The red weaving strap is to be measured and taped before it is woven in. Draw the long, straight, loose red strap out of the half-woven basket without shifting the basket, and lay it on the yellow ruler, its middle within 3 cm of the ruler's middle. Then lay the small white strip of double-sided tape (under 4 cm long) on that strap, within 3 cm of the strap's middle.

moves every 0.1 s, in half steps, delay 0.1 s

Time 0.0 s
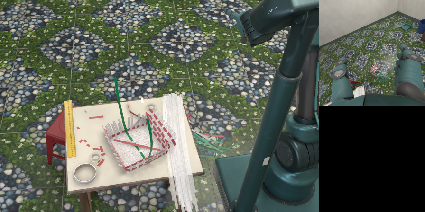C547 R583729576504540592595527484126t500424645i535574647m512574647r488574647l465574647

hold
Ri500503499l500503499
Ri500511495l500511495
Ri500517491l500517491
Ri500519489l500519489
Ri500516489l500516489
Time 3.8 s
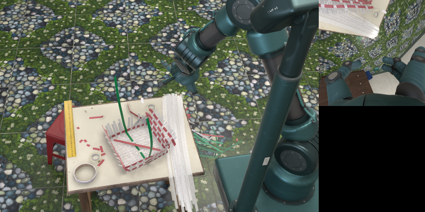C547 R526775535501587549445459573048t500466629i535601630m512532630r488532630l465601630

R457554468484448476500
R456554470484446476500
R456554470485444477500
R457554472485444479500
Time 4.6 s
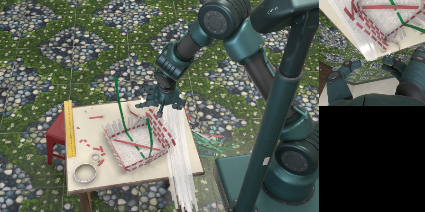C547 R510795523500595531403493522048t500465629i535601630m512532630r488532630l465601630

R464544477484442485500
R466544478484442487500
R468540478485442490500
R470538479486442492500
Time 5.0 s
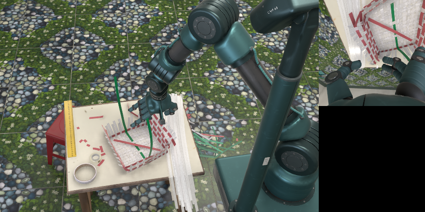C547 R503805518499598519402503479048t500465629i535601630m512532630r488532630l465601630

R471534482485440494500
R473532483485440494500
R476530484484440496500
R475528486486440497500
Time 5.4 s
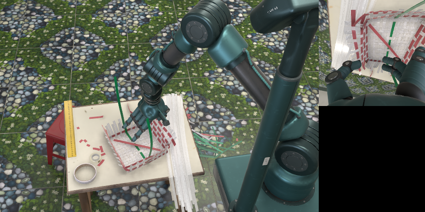C547 R497811514499600509419504442048t500465629i535601630m512532630r488532630l465601630

R480524490486444499500
R480518490487446501500
R486512492488454502500
R490508494491464501500
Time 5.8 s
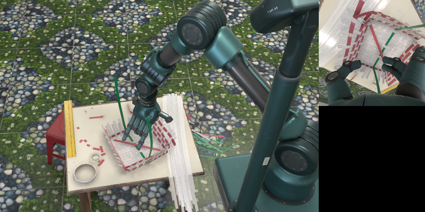C547 R493816511498600499446498416048t500465629i535601630m512532630r488532630l465601630

R494506498494478500500
hold
hold
hold
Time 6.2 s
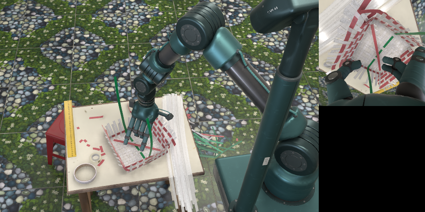C547 R492817511498600495458495410048t500465629i535601630m512532630r488532630l465601630

R491518494
R484536491
R486558492502502501500
R493566497501502503500
R497568497
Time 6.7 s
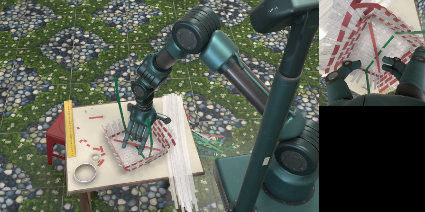C547 R490823510498600495457495410048t500465629i535601630m512532630r488532630l465601630

R498560499
R500544500
R502530501
R500514500
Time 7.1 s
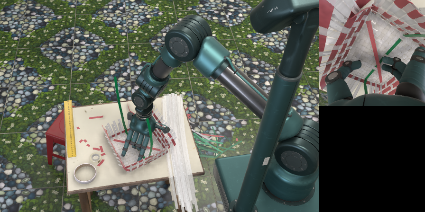C547 R489834509497600495457495410048t500465629i535601630m512532630r488532630l465601630

hold
hold
R500500500
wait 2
R500502500
R500504500
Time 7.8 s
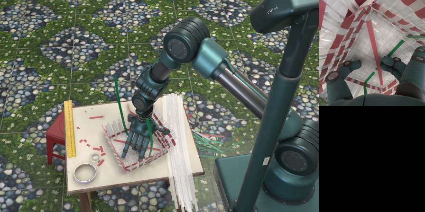C547 R489836510497600495457495410048t500465629i535601630m512532630r488532630l465601630

R500504500
R500504500
R500504500
R500504500
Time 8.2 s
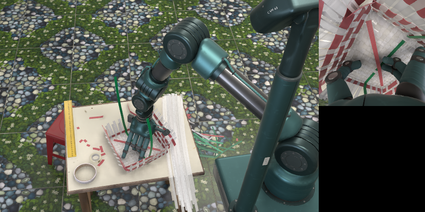C547 R489837510497600495457495410048t500466629i535601630m512532630r488532630l465601630

R500500500
hold
hold
hold
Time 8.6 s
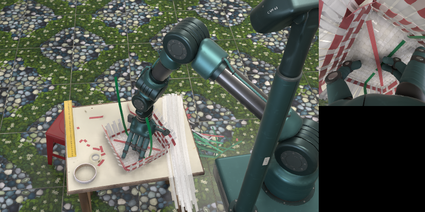C547 R489837510497600496457495410048t500466628i535601630m512532630r488532630l465601630

hold
hold
Rt500502500m500498500r500498500
Rt500501500m500499500r500499500
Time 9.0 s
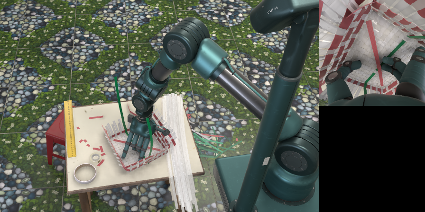C547 R489837510497600496457495410048t500466628i535601630m512532630r488532630l465601630

Rt500503500i500499500m500498500r500498500l500499500
Rt500504499i500496503m500496499r500496499l500496503
Rt500505499i500493505l500493505
Rt500501500i500504496m500499500r500499500l500504496
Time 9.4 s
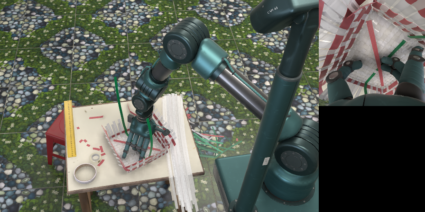C547 R489837510497600495457495410042t500468628i535596635m512529630r488529630l465596635

Rt500502500i500509493m500499501r500499501l500509493
Rt500505500m500496501r500496501
Rt500508500m500492500r500492500
Rt500511500m500490500r500490500
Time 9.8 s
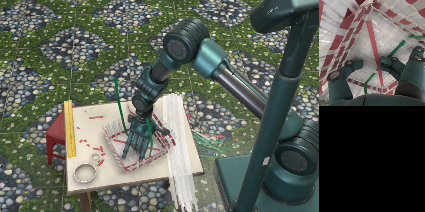C547 R489837510497600495457495410036t500471628i535599632m512526631r488526631l465599632

Rt500510500m500489500r500489500
Rt500508500m500495500r500495500
Rt500504500
Rt500498498i500501499m500498499r500498499l500501499
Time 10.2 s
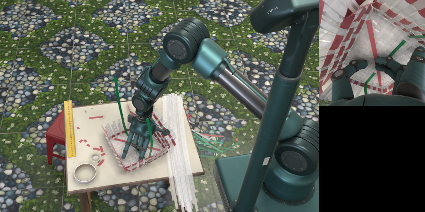C547 R489837510497600495457495410017t500480629i535601631m512516630r488516630l465601631

Rt500498499i500502498m500498500r500498500l500502498
Rt500501499
Rt500501499m500500501r500500501
Rt500503499i500501499m500498499r500498499l500501499
Rt500503500i500502498m500499500r500499500l500502498
Rt500502500
R500500500498500499500t500503499i500500499m500498499r500498499l500500499
R500500500493500501500t500500501i500503497m500500501r500500501l500503497
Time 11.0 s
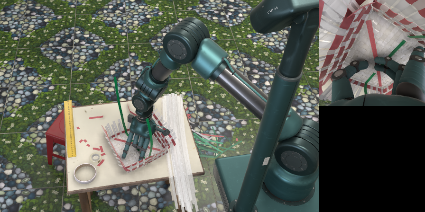C547 R489837510497600495457495410013t500482628i535599632m512514630r488514630l465599632

R502500501490500504500t500501500i500503498m500501500r500501500l500503498
R501500503491500505500t500501501i500502498l500502498
Ri500504496l500504496
Rt500501500
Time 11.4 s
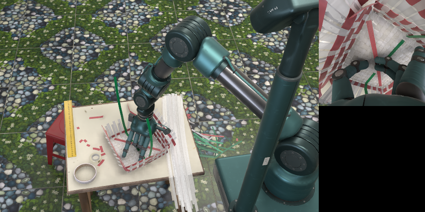C547 R489837510495599490457489410012t500483628i535599632m512514630r488514630l465599632

hold
hold
hold
hold
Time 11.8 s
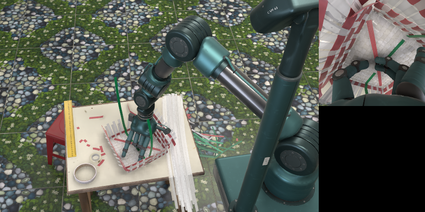C547 R489837510495599490457489410012t500484628i535602629m512514630r488514630l465602629

hold
hold
hold
hold
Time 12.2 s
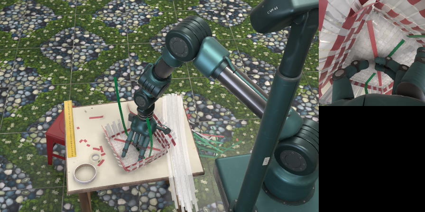C547 R489837510495599490457489410012t500484628i535602629m512514630r488514630l465602629

Rt500504500m500497500r500497500
Rt500505500m500495500r500495500
hold
Rt500504500m500495500r500495500
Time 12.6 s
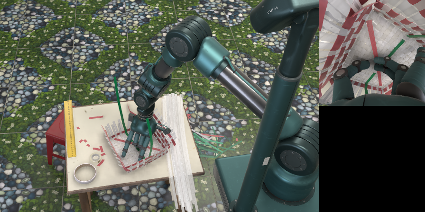C547 R489837510495599490457489410006t500486628i535602629m512511630r488511630l465602629

Rt500504500m500495500r500495500
Rt500504500m500495500r500495500
Rt500504500m500495500r500495500
Rt500504500m500495500r500495500
